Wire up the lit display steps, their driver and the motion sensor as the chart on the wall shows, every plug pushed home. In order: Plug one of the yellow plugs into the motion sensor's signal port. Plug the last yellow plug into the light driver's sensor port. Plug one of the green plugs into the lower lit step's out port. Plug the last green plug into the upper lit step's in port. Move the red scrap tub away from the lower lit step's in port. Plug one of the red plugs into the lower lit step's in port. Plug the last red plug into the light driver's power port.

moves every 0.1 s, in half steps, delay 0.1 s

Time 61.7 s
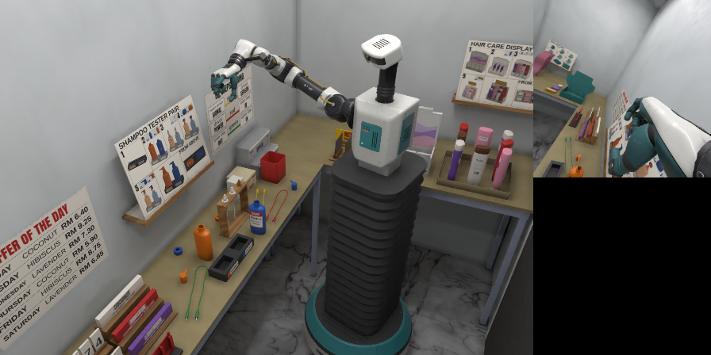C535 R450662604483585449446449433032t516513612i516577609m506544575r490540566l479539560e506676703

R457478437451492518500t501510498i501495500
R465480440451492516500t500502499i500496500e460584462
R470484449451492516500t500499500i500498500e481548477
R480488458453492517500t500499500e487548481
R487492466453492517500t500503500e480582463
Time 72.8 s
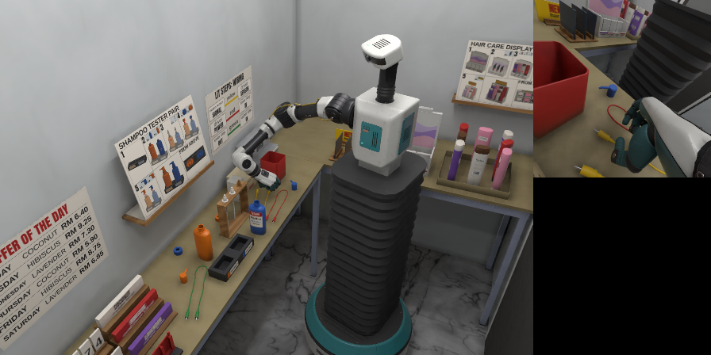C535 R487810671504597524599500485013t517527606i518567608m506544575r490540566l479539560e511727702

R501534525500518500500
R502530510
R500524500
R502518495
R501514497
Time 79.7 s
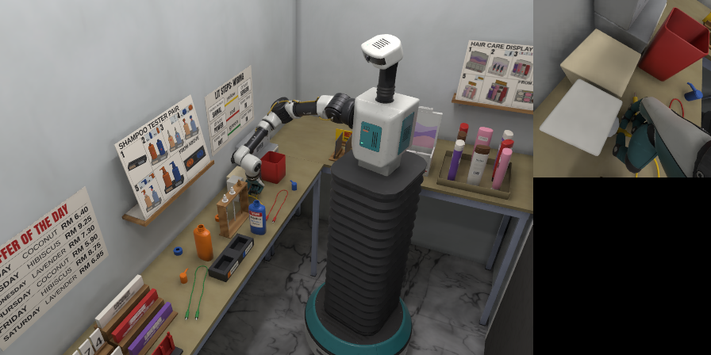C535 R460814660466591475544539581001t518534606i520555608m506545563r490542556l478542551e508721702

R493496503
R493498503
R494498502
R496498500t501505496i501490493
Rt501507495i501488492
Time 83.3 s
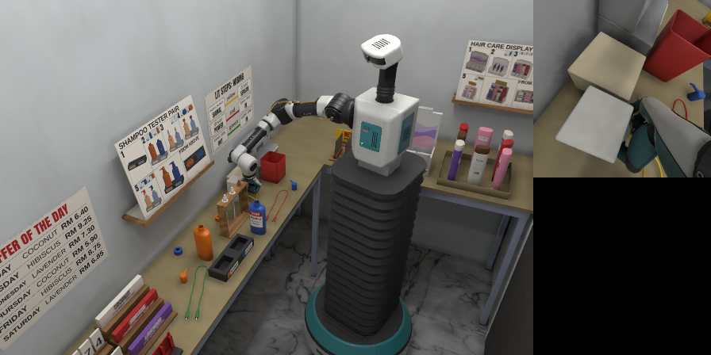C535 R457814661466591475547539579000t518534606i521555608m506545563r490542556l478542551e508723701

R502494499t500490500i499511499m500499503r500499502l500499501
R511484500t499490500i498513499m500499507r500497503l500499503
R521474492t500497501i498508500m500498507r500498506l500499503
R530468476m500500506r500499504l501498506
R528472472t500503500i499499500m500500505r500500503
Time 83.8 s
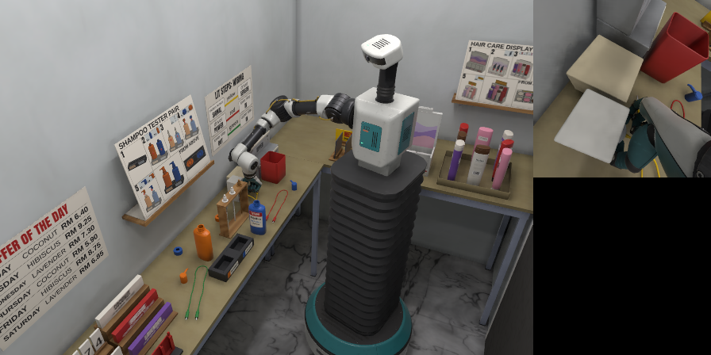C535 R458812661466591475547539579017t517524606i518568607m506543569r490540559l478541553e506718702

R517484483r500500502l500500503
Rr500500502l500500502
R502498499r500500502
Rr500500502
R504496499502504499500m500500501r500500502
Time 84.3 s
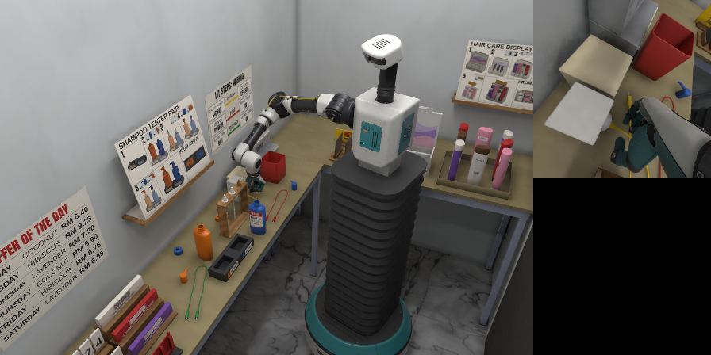C535 R462809658466591476547539579013t517527606i517567607m506543574r490540564l478539559e505714702

R518496504509524495500
R535496508513548489500
R542496510516560486500
R540496511517564483500
R536496512516564481500
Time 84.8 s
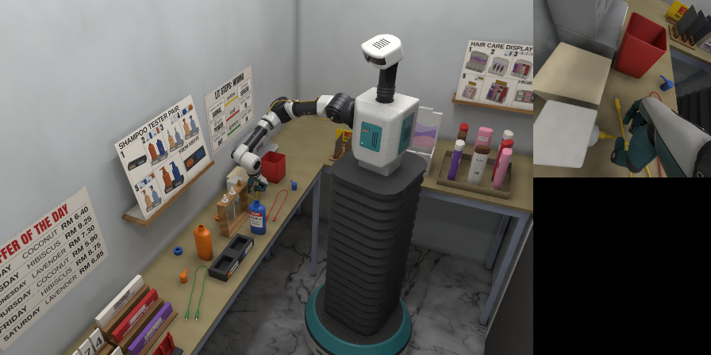C535 R467808661467594491569530566013t517527606i517567607m506543574r490540566l478539559e507722701

R535496513514564480500
R532496512509560479500
R532498512508556480500
R530496512506550481500
R526496512503542486500
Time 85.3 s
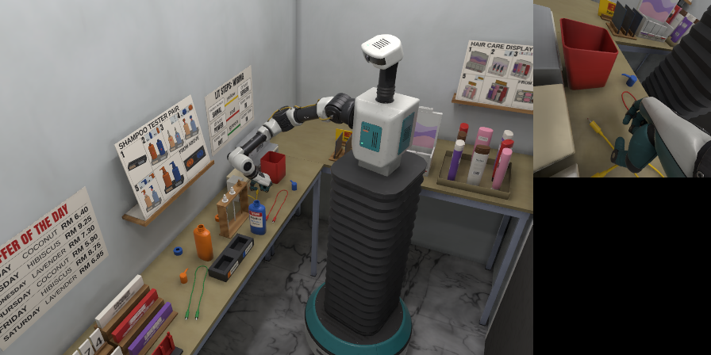C535 R477808665486598515597510523013t517527606i517567607m506543574r490540566l478539559e509731698

R523496511502534489500
R518498508501524491500
R512498504500514494500
hold
hold
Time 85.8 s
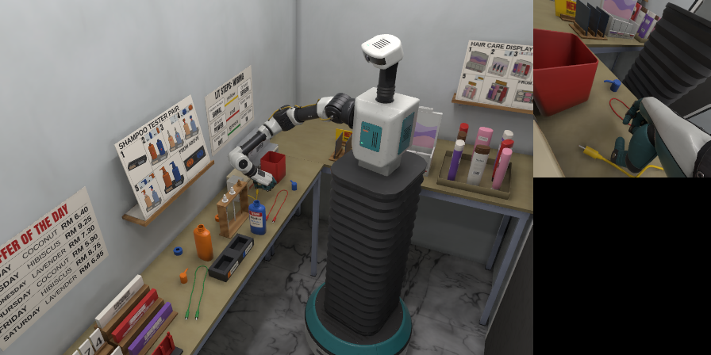C535 R482808668501598519600500496013t517527606i517567607m506543574r490540566l478539559e510730699

hold
R495502510t498488502i498512501
R489506523t498484511i498520515
R487508528t499479516i499521517
R490508525t500483514i500512512
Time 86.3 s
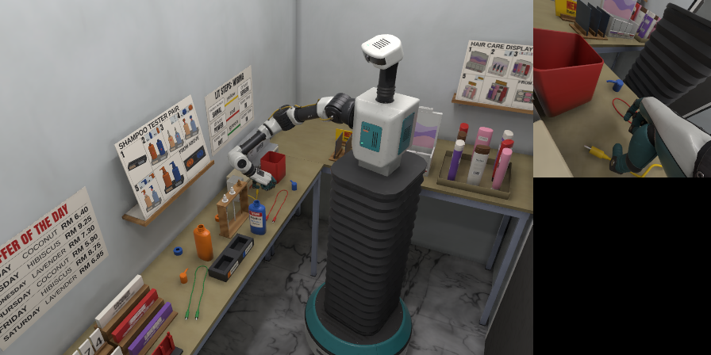C535 R481809671501598518600500496034t516514613i515584618m506543574r490540566l478539559e510730700

R495514515t502489507i500506504
R500522504t500496502
R501522497t500499501
R505518496t498500500
R514508497501502502500
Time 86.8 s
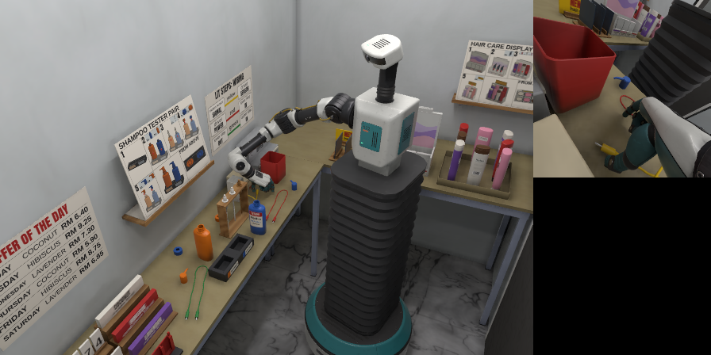C535 R479814674501598518600500496052t516501624i515593625m506543574r490540566l478539559e511733698

R526502497
R537498497
R544498497
R541496495
R535496496
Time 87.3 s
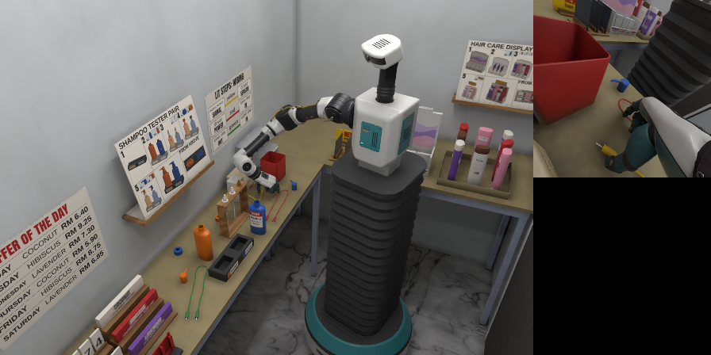C535 R487816673500598519600501495053t515500624i515593625m506543574r490540566l478539559e513731702

R522496496
R508492499
R499480498
R497470499
R497474497
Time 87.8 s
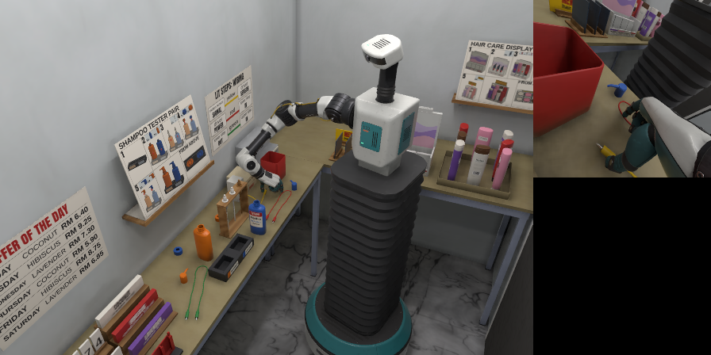C535 R490814673500598519600501495053t515500624i515593625m506543574r490540566l478539559e513726704

hold
hold
hold
R484488485t501504499i500495498
R464480473t501510494i500488487
R458478467t501513485i501487482
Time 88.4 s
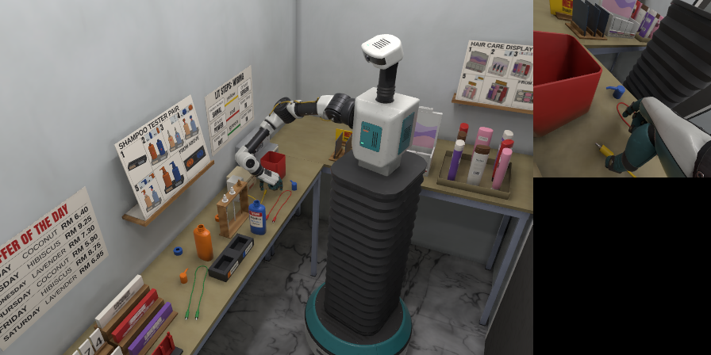C535 R489811672500598519600500495051t515502624i515592625m506543574r490540566l478539559e511723704

R467482474t500511484i501490485
R483488483t501510489i502491494
Rt501511495i501489499
Ri500495500
Rt500502499i500495500
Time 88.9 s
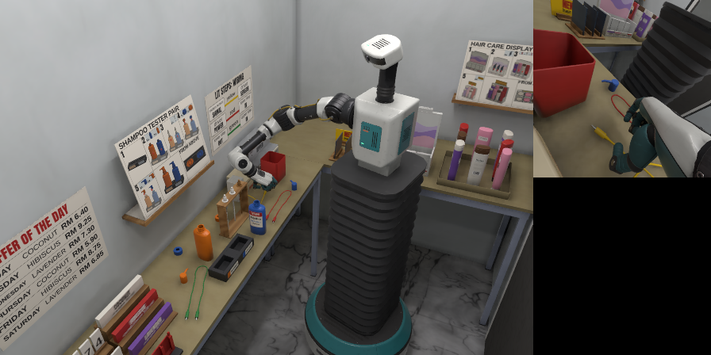C535 R482808667501598519600500495022t517520607i517572608m506543574r490540566l478539559e510730699

Rt500499500
Rt500499500
Rt500503500
R500498500t500501500i500498500
R500508511502508499500i500501500
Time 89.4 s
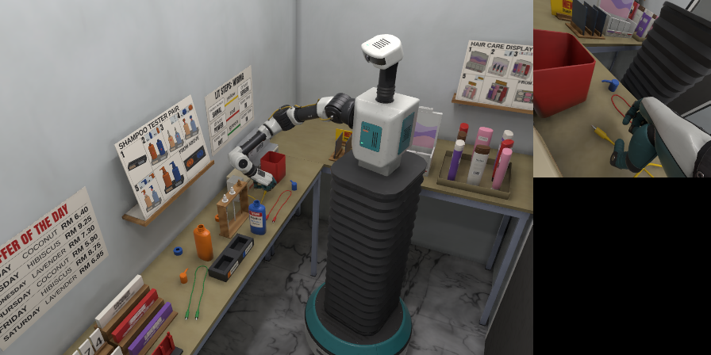C535 R482808667500598519600500495015t517525606i517567608m506543574r490540566l478539559e510730700

R500520523502520499500t500501500i500501500
R501532532500526500500t501502500i500501500
R499536532500526500500
R501534521500518500500t500501500
R501530508
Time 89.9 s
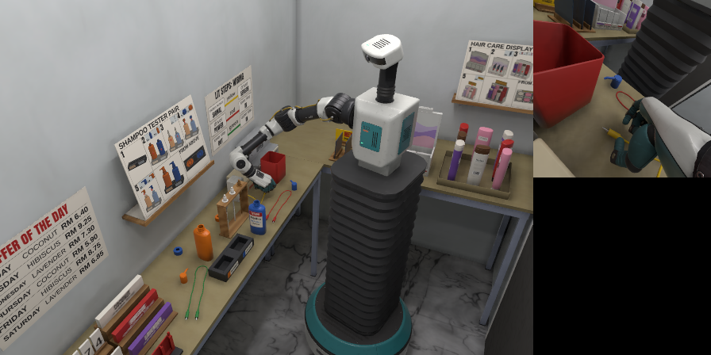C535 R482815674504598519598500478014t518526606i517567608m506543574r490540566l478539559e512731700

R502524499
R501520497
R501514497
R502510499
hold
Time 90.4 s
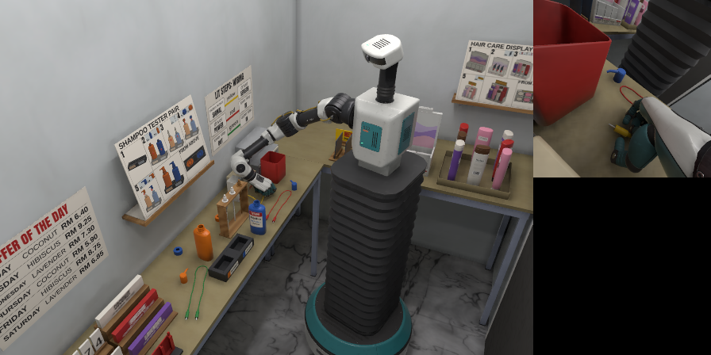C535 R482821674505598519597500477014t517527606i517567608m506543574r490540566l478539559e514737698

hold
R501500497500502500500t500504500i500495500
hold
R501498497
Rt500503500i500495500
hold
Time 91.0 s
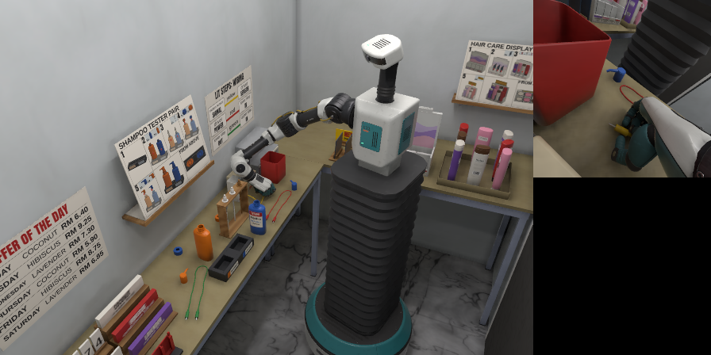C535 R482821674505598518597500476008t517530606i518563608m506543574r490540566l478539559e514737697

Ri500495500
Rt500502500i500495500
Rt500503500
Rt500504500i500495500
Rt500501499i500498499
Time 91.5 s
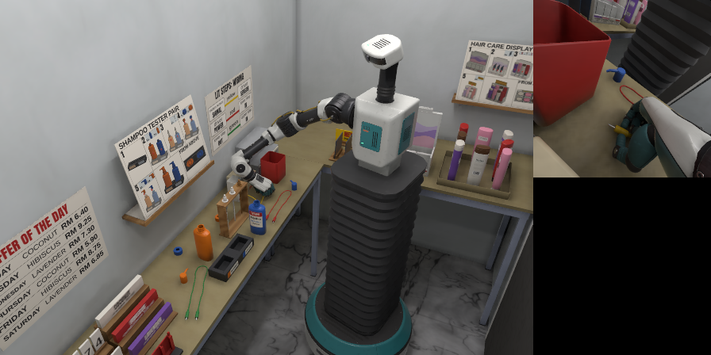C535 R482821674505598518597500476002t517533606i518557608m506543574r490540566l478539559e514737698

Rt501504498i501495497m500500497r500501498l501500499
Rt501508496i501493495r500500497l501500497
Ri501492495m500500497
R502494499t501512494i502488493m500500497r500500497l501500497
R502486499t502516491i503485490m500500497r500500497
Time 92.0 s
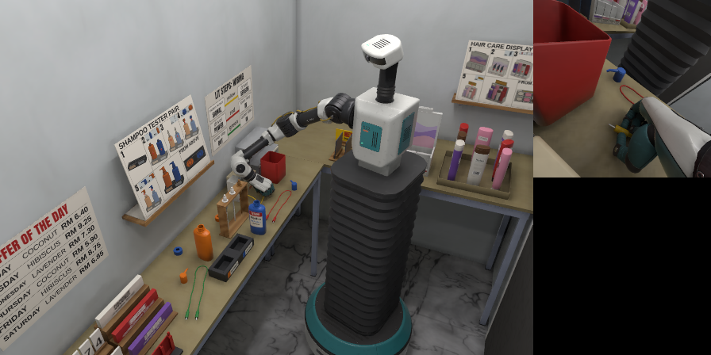C535 R482821674505598518597500476000t518535605i519556607m506543572r490540563l479539557e514737697

R501476497500498500500i503485490m500500497l500500498
R501466497500494500500t503516492i501485491m500500497r500500497l500500498
R503466497501484502500t502511495i501488494m500500497l500500498
R503472497499472503500t502507497i501492496m500500497r500501497l500501498
R504482494499460503500m500500497l500501498
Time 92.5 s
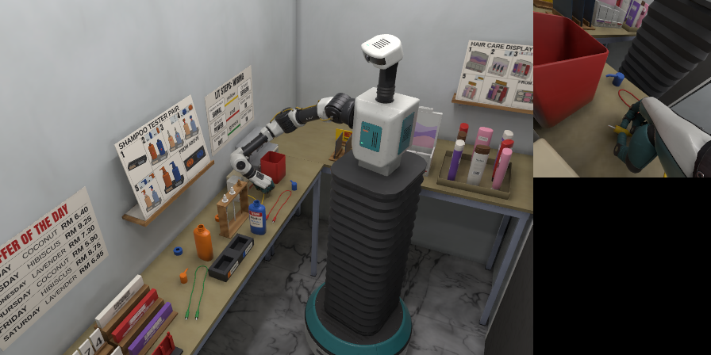C535 R482816674503598519598501480000t517535605i519555607m507543567r490540559l479539553e512732700

R505486492499452503500
R507488491497448503500t501508496m500501498r499501499l500501499
R505490492497444503500t501509496i502491495
R505492492497442503500t501511495i502489494m500501499r500501499l500501499
R505494492497444503500t502512494i503488493r500502499
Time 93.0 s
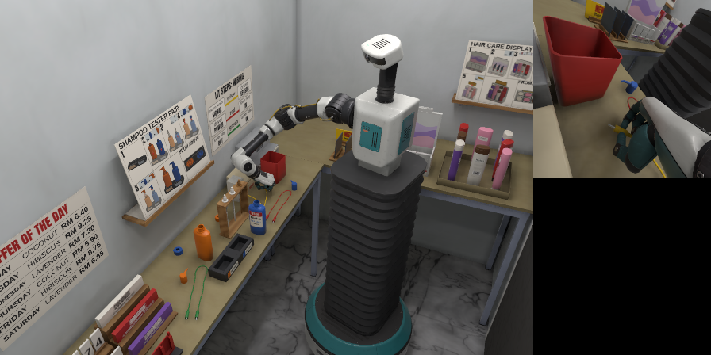C535 R482813673493599515598503522000t518535606i519555608m507544563r490541557l478541551e511729701

R505494492497444503500t502513493i501487492
R505496492496444501500t503515492i502486491
R504496492496444501500t502513493i503488492
R504498494496446501500t502512494i502488493
R504498494496450501500t502509496i502491495m500501499l500501500
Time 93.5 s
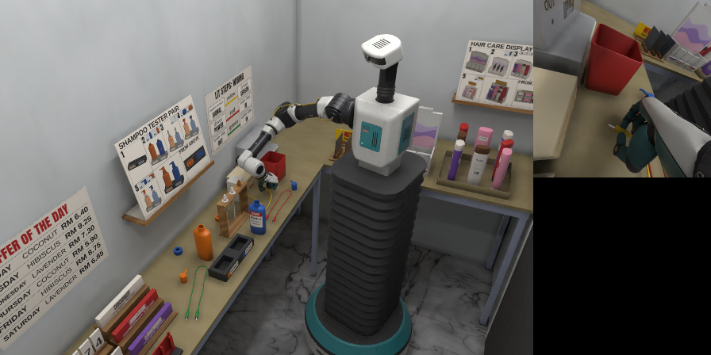C535 R483813671485599506575507565000t518535606i519555608m507545563r490543556l478541551e511727703

R504500494496456500500
R502500495496464500500t501508496i501492495
R500502496498472501500
R500500496500482500500m500500501
R503500497
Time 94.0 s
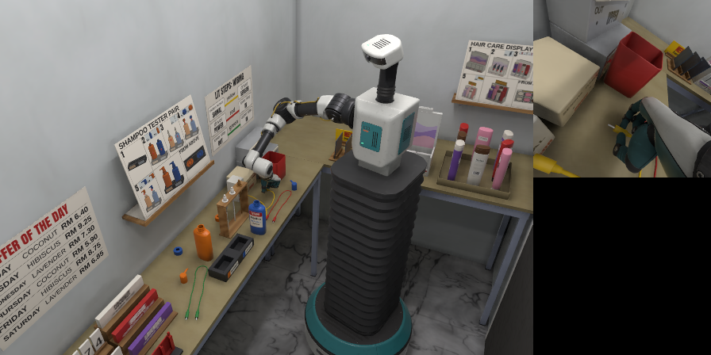C535 R483814669484599497547510587001t518535606i519555608m507546562r490543556l478542551e511723704

hold
hold
hold
R478496508
R455496521
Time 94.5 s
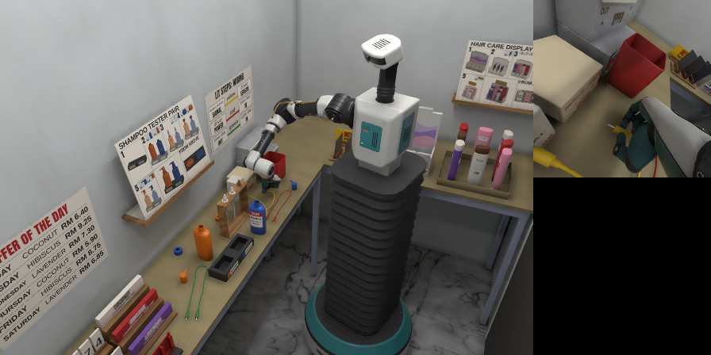C535 R484814669484599497544510589001t518535606i519555608m506546563r490543556l478542551e511723704

R442494528
R448496526498502501500t501509496i501491495
R456494521t501508496
R467496514501500502500t501509496
R479496508
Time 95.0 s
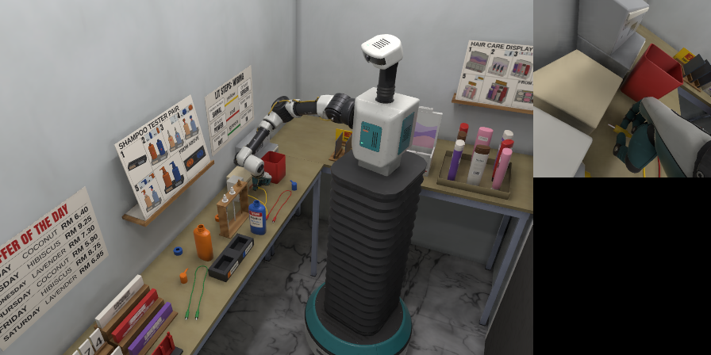C535 R472814675484599496546510588001t518535606i519555608m506546563r490543556l478542551e508720703

R489496504t501508496
R493496503
R493496503
R493498503
R493498503t501509495i502491494
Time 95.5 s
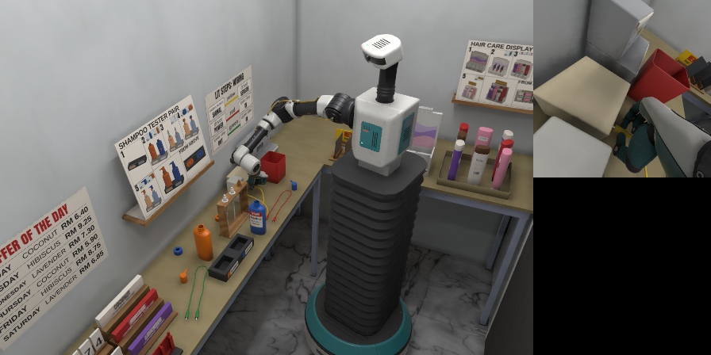C535 R468813677484599497545510589001t518535606i519555608m507546563r490543556l478542551e508721703

R494498502t501509496
Rt502511495i503489493
Rt502513494i503487492
Rt502515492i503486491
R499496498t503516491i504484489
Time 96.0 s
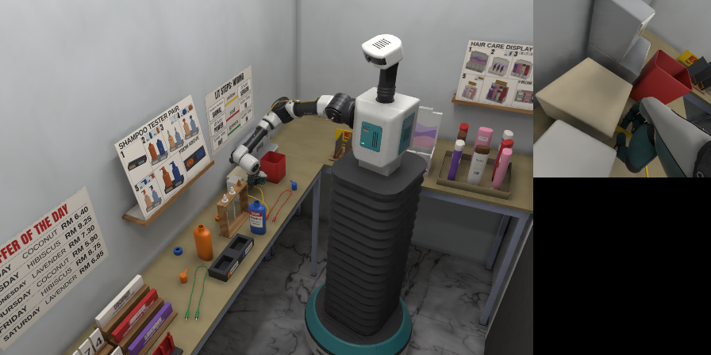C535 R467814678484599497545510589001t518535606i519555608m507546563r490543556l478542551e508721702

R497496499500502500500t503518490i504483488
R494496500500506500500
R490494502500510500500
R486492503500510500500
R484492502500508500500
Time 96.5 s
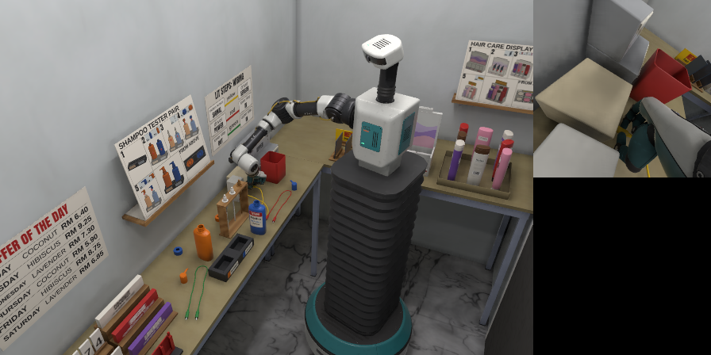C535 R466813678484599497548510587000t517536606i519555608m507546563r490543556l478542551e508722702

R484494502500506500500
R482498503
R482500504
R483500506
R486500507
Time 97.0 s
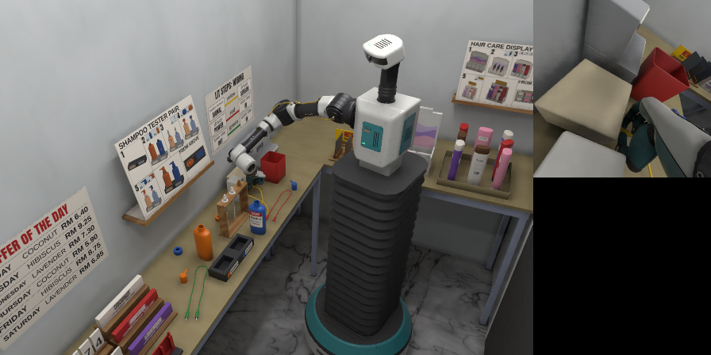C535 R465813678484599498553510584000t516536606i519556608m507546563r490543556l478542551e509724701

R491496505
R493492505
hold
R490494502
hold
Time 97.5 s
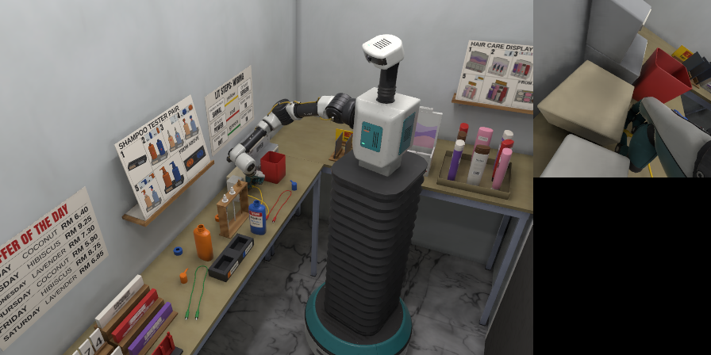C535 R465814679484599497552511585000t516536606i519556608m507546563r490543556l478542551e508723701

hold
R496496500
R499496498
R505496496503494501500
R507496495503490501500
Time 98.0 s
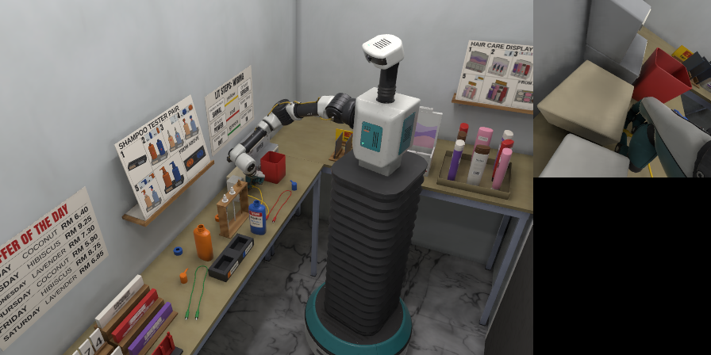C535 R465814678484599498552511585000t516536606i519556608m507546563r490543556l478542551e508724702

R507496495500490500500
Rt502516490i504484489
Rt501511494i503488493m500500499r500501499
hold
Rt501513492i503486491
R503496497t501507497i502493496
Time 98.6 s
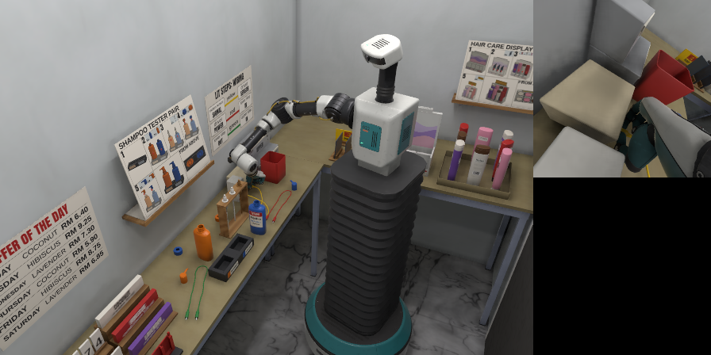C535 R465814678484599497547510587000t518536606i518556608m507546562r490544555l478542551e508722702

R499498498t500501500i500499500m500500501r500499500
R497498499t500498500i499502500
Rt500496501i499504500
R501492497t500491501i499511499m500499503r500499502l500499502
R509482495t500490501i499511498m500499506r500499504
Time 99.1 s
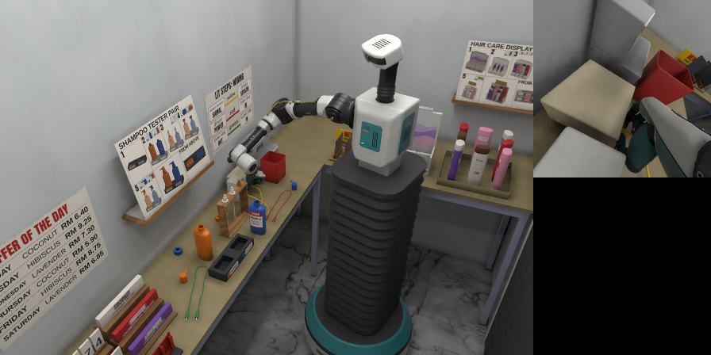C535 R465814678484599497547510587005t517532606i518559609m507545563r490543556l478542551e508722702

R519472489t500496500i499507499r500497505l500498503
R531466480t500500499i500501500m500500506r500498506l501498505
R530470478m500499505r500500504l501499503
R519482487m500499505r500500504
Rl500500502
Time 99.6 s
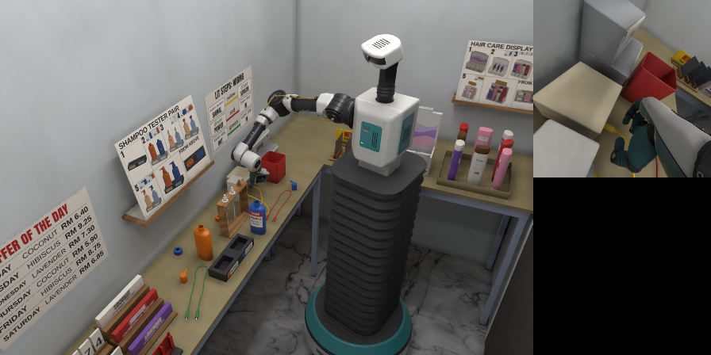C535 R470808675483599497547510588014t517526606i517568608m507544572r490541563l478540556e504712702

Rr500500502
Rr500500502
R500496500r500500501l500500502
R494502507505498507500
R486510514507496512500l501500501
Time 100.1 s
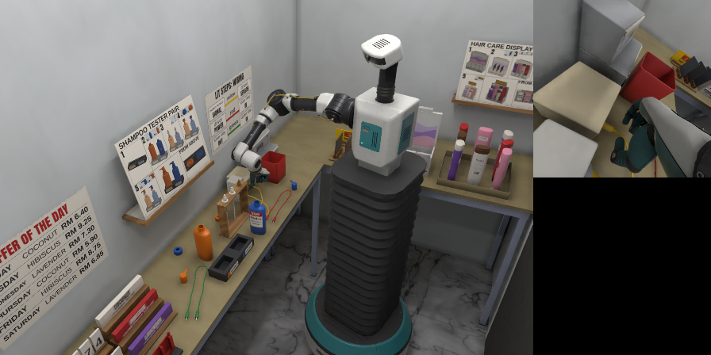C535 R470808675484599497547510587013t517527606i518567608m507543574r490540566l478540559e504711702

R483520513506496511500
R485524510505496507500
R491522503
R496516500501500502500
R499508498
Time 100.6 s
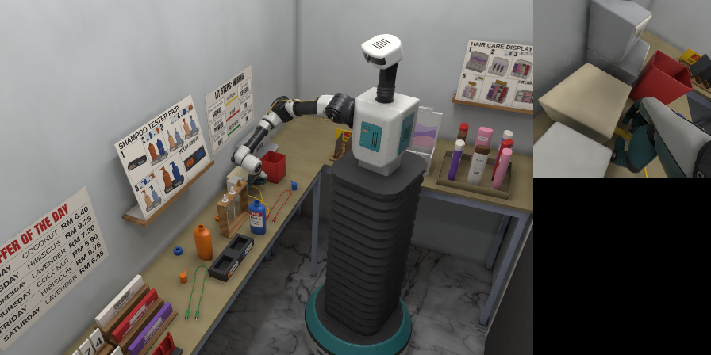C535 R466813678477597500544510589013t517527606i518567608m507543574r490540566l479540559e508720703

hold
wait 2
Rt500505500i500495500
hold
Ri500495500
Ri500495500
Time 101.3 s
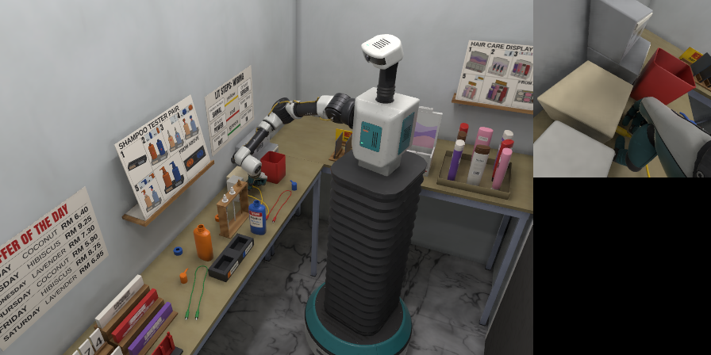C535 R466814678477597500544510589008t517530606i518564608m507543574r490540566l479540559e509722703

Rt500501500i500495500
Ri501495500
Rt500497500i501495500
Ri501495500
Rt500499500i500499500
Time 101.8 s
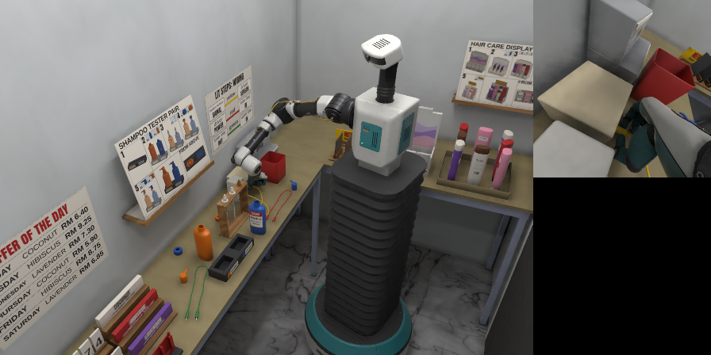C535 R466814678477597500544510589004t517531606i519557608m507543574r490540566l479540559e509722703

Rt501509497i501494496m500500499r500500499l500500499
Rt501516493i502488491m500500497r500500497l500500498
Rt502520490i503484488l500500497
Rt502517491m500500497r500500497
Rt502517491i502483489m500500497r500500497l501501498
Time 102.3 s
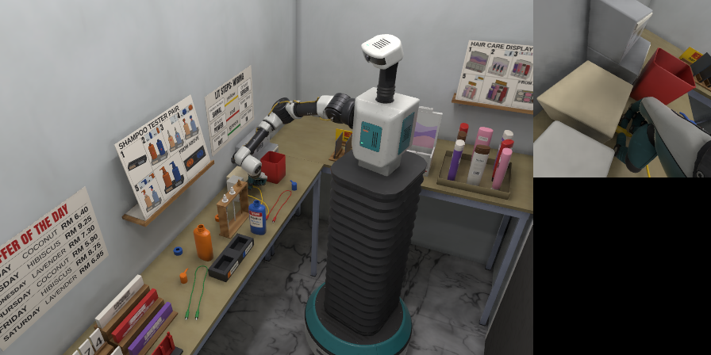C535 R466814678477597500545510589000t518535605i520555607m507543572r490540564l479540557e509722703

Rm500500497r500500497l501501498
Rm500500497r500500497l500501498
Rm500500497r500500497l500500498
hold
Rm500500497r500501498l500501498
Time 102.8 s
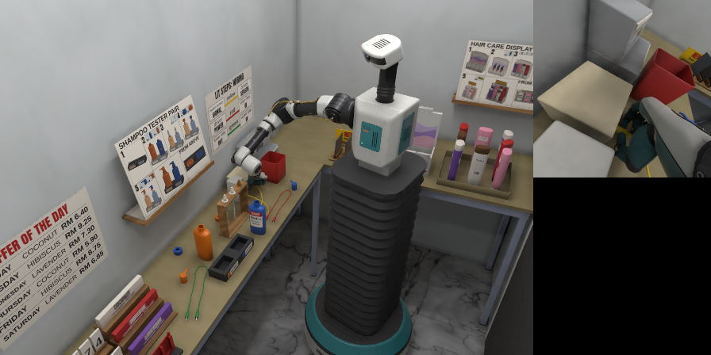C535 R466814678477597500545510589000t518535605i519555607m507544567r490540559l479541554e509722703

hold
hold
R497496499500504500500m500501498r499501499l500500499
R494496500500508500500
R489494500500510500500
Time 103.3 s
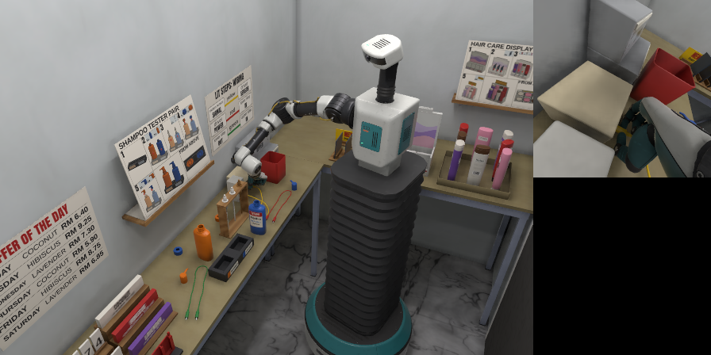C535 R466814678477597500545510589000t517535605i519555608m507544564r490541557l478542552e509722703

R487492500500508500500i503482488m500501500r500501499
R487494500500506500500
R485496501500504500500
R485500501
R486502503
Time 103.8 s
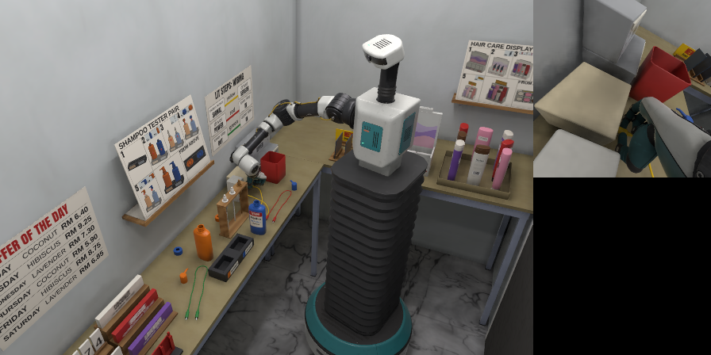C535 R465814678478598502551510585000t515536605i519556608m507545563r490542556l478542551e509724702

R487500505
R488500507
R488496509
R488494507
hold
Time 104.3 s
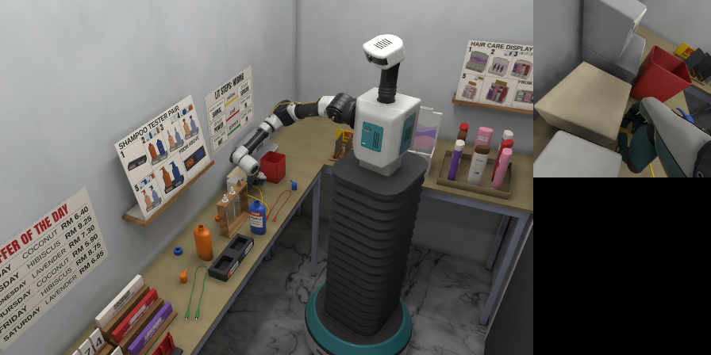C535 R465814678478598501552510585000t515536605i519555608m507545563r490542556l478542551e509725702

R486496503
hold
hold
R494496500
R502496499
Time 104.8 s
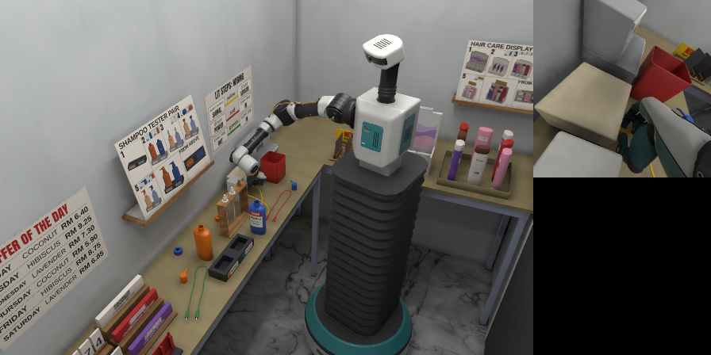C535 R465814678478598501552510585000t514536605i519555608m507545563r490542556l478542551e509725702

R506496498501494502500
R507496497503488501500
R507496497
R506496498500496500500
hold
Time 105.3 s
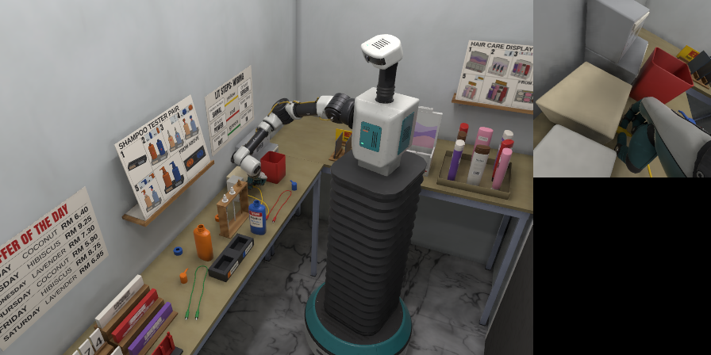C535 R466814678477597501547510588000t517535605i519555608m507545563r490542556l478542551e509723703

hold
R502496499t502513493i502487492
R498496501t501505498i501495498
Rt500499500i500501500
R500496500t500496501i499503500
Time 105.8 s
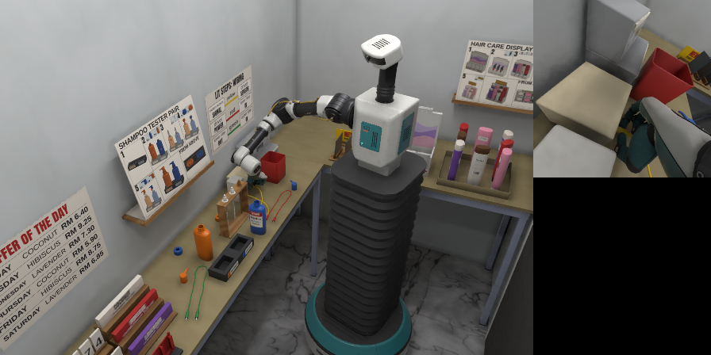C535 R466814678477597501547510588001t516535606i520556609m507545563r490542556l478542551e509722703

R506488498t500495501i499504499
R512478493t500490500i498512499m500499505r500500503l500499501
R526468484i499510499m500498507r500499504l501498505
R532466477t501498500i499506500m500498507r500500505l500499504
R525476480m500500506r500499504l500499503
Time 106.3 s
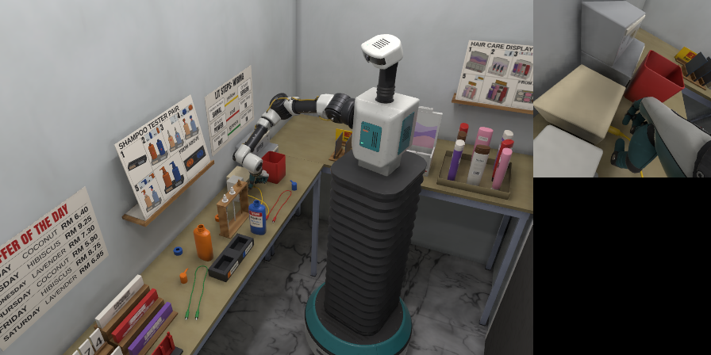C535 R469810677477597501547510588016t516524606i518567608m507544568r490542560l479540554e507717703

R511488489m500500504r500500503l500500502
Rm500500503
Rr500500502l500500502
Rr500500502
R495500504500498500500l500500502
